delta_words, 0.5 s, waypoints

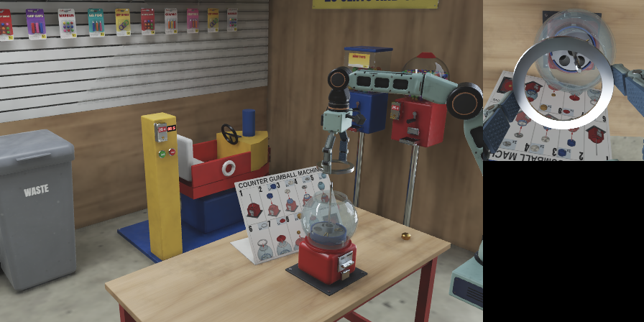R 300 482 1418, 0 100 1, -55 1 -84, 119. Base. Camera 1604, 0 31 95, 100 0 0

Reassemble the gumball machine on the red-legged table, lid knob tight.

R left 12 down 19 near 19 tipaway 0 close 10 B500500500
